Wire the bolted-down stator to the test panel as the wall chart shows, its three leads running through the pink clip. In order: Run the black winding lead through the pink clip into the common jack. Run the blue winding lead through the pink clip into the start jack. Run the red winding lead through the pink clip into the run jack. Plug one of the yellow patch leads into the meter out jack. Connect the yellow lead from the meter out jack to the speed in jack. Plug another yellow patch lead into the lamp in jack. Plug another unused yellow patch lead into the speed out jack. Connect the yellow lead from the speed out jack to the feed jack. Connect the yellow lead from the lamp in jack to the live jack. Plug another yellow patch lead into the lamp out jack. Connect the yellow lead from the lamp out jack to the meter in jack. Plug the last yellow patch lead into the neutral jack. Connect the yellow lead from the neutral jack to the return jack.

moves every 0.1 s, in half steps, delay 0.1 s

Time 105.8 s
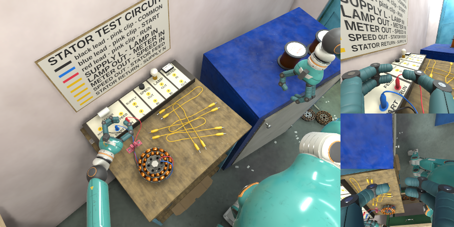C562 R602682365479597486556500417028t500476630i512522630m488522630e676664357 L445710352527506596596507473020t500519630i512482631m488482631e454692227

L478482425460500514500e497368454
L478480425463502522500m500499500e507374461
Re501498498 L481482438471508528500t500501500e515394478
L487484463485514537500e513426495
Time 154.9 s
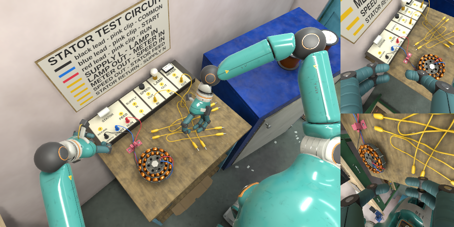C562 R515709339479583448575548546029t500476630i512523631m488523631e597632377 L435683319514586549594504467029t500524630i512477631m488478631e454659226

R504520487539496461500e427478458
R503524488542498467500e427482454
R502526487545500471500e428486452
R503530490545502475500e433494455
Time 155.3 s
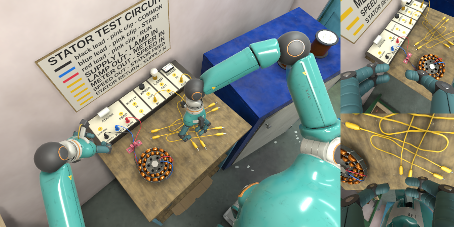C562 R517714337505597475582510556029t500476630i512523631m488523631e582628368 L435683319514586549594504467029t500524630i512477631m488478631e454659226

R501532494538502481500e440506463
R500534496528500487500e450514474
R501530498517500493500e468514487
R501522498e483510494
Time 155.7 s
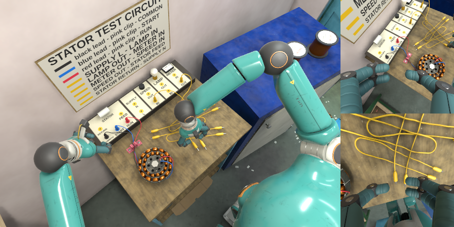C562 R517721337518598501583485554029t500476630i512523631m488523631e569629360 L435682319514586549594504467029t500524630i512477631m488478631e454659226

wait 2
R500500500500500500500
hold
R500502500t500503500i500496500m500496500
R501512498t500504500i500495500m500495500
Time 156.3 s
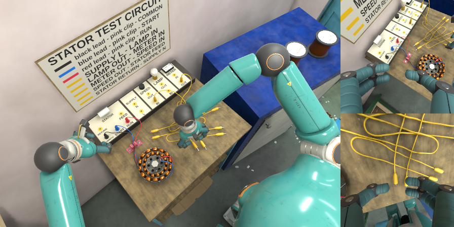C562 R517723337519598502583483554029t500476630i512523631m488523631e567630360 L435683319514586549594504467029t500524630i512477631m488478631e454659226

R504524497i500495500m500495500
R504536497t500503500
R503540499500498500500t500500499i500498499m500498499
R503534499t500507496i500494497m500494497
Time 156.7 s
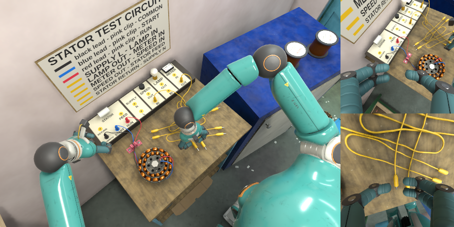C562 R517728336519598502583483554020t500480630i512518631m488518631e565632360 L435683319514586549594504467029t500524630i512477631m488478631e454659226

R503524499t500500499i500499499m500498499
R500516500t500506497i500495498m500494498
R500512500t500498502i500502502m500502502
Rm500503502
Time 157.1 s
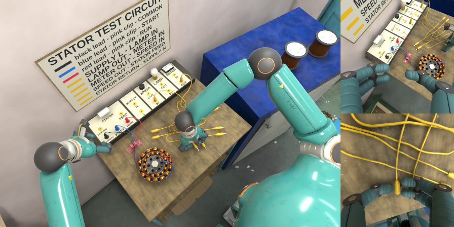C562 R518734336519598502582483555014t500483627i512515629m488514629e563635360 L435683319514586549594504467029t500524630i512477631m488478631e454659226

hold
hold
Rt500498502
Rt500503502i500496500m500496500
Rt500504501i500495500m500495500
